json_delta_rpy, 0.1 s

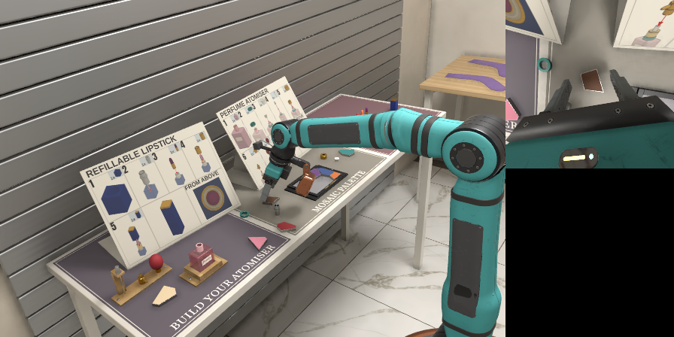R 691 -143 923, 37 6 -93, 16 -99 0, 72. Camera 41 966 1701, 47 -75 -47, -87 -48 -10

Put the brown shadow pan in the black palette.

{"arm": {"position": {"x": 0.1, "y": 0.1, "z": -3.3}, "rotation": {"roll": 0.4, "pitch": -0.3, "yaw": 0.5}, "grip": 0.51}}
